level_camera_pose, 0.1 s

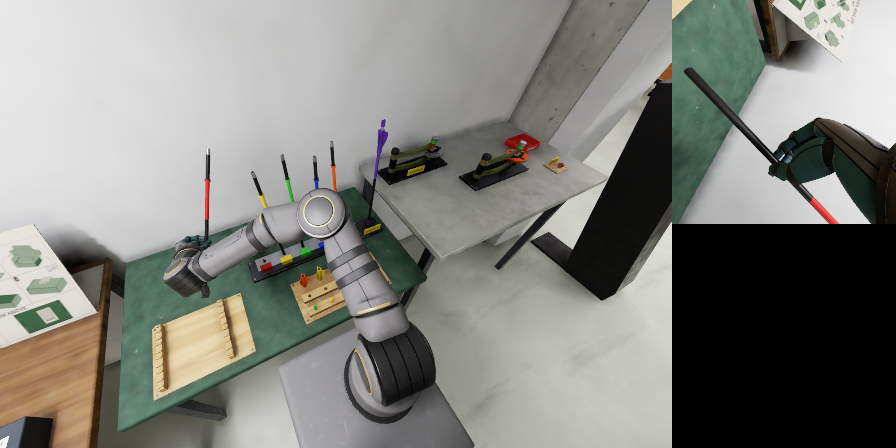R -367 579 425, 21 55 80, -97 0 26, 5, tips 13 31 105, 18 49 105, 4 49 104. Base. Camera 824, 0 76 65, 100 0 0
R408645356521555580403500526005t500500500i500500500m500500500 B500500500

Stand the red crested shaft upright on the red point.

R414645362510542590401500511000t500514495i500494497m500495498
